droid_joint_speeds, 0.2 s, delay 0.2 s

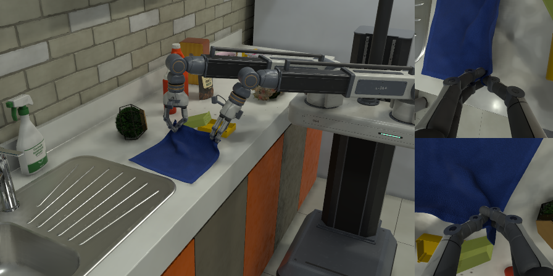R joints 42 99 220 0 -97 30, 531 -598 69, 3 -2 -100, 31 -95 3, 0, tips 0 0 143, 12 0 146, -12 12 147. L joints -52 96 234 -1 -69 55, 520 -432 63, 29 -35 -89, -96 -10 -27, 0, tips 0 4 146, 12 -6 147, -12 -5 147. Torso joints 622. Camera 1762 197 766, -79 -42 -45, -47 88 0

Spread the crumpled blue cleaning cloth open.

[0.05, -0.05, -0.036, 0.00, 0.05, -0.05, 1.00, 0.000, 0.000, 0.000, 0.000, 0.000, 0.000, 0.000, 0.000, 0.000, -0.06, -0.05, -0.025, -0.03, 0.05, 0.06, 1.00, 0.000, 0.000, 0.000, 0.000, 0.000, 0.000, 0.000, 0.000, 0.000, 0.000]
